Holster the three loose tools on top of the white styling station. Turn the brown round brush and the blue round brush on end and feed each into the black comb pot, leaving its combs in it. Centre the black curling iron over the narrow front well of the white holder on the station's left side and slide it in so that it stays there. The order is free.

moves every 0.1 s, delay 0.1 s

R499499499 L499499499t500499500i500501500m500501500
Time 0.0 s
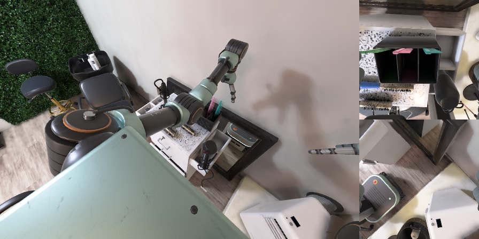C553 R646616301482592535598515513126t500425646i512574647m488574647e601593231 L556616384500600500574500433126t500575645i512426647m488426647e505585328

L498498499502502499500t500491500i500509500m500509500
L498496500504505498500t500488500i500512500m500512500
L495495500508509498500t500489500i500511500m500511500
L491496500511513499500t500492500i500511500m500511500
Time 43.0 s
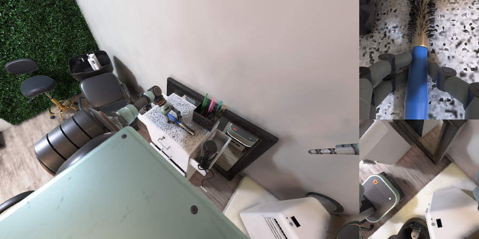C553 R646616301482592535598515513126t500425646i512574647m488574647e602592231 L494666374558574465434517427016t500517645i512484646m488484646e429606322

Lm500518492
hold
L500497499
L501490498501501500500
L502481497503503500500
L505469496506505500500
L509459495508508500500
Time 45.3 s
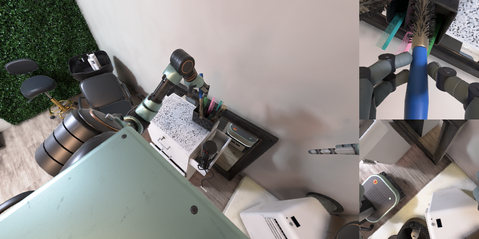C553 R646616301482592535598515513126t500425646i512574647m488574647e602592231 L528605377543583535415524547016t500517645i512484646m488484646e455611324

L503488502524504502500
L499494501521502502500
L498502500516501501500
L497508499510500501500
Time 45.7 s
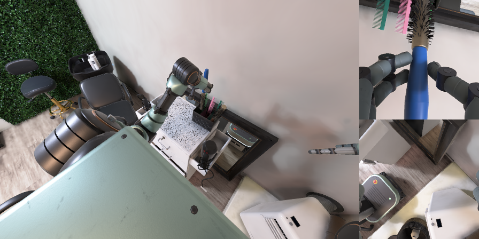C553 R646616301482592535598515513126t500425646i512574647m488574647e602592231 L529601379543569558417504556016t500517645i512484646m488484646e457619313

L497506499505500501500
hold
hold
hold
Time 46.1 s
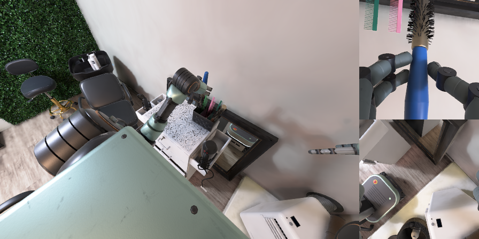C553 R646616301482592535598515513126t500425646i512574647m488574647e602592231 L529603379542566562418500557016t500517645i512484646m488484646e457620310

hold
L499500499
L500502500
L500504500499499500500
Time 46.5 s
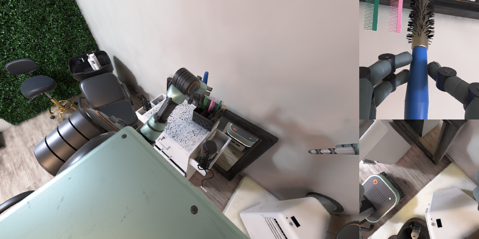C553 R646616301482592535598515513126t500425646i512574647m488574647e602592231 L529604380542566562417500556016t500517645i512484646m488484646e457620310

L499504500
L499504501
L500504501499500500500
L500504500
